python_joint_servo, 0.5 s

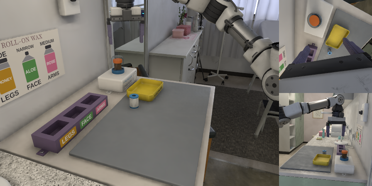R joints 31 121 -83 71 -62 105 85, 785 94 215, 0 0 -100, -64 -76 0, 110. Torso joints 541. Base. Camera 240 720 385, 55 -71 -43, -79 -61 0
arm.servo_j([0.539, 2.105, -1.457, 1.230, -1.084, 1.837, 1.489])
arm.gripper.move(0.110)
torso.move(0.541)
base.move(0.000, 0.000, 0.000)

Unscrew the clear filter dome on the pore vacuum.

arm.servo_j([0.375, 2.108, -1.694, 0.917, -1.070, 1.797, 2.378])
